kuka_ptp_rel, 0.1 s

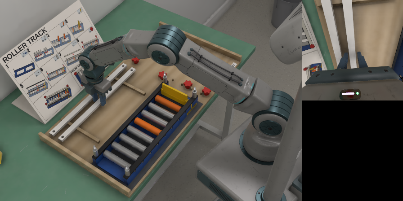R joints -28 57 -10 71 10 53 95, 649 243 860, 0 0 -100, -98 -20 0, 30. Torso joints 538. Base. Camera -304 790 2088, 50 -42 -76, -68 -73 -4

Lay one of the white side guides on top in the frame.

PTP_REL {A1 -0.04, A2 -0.06, A3 0.00, A4 0.21, A5 0.01, A6 -0.17, A7 0.01}
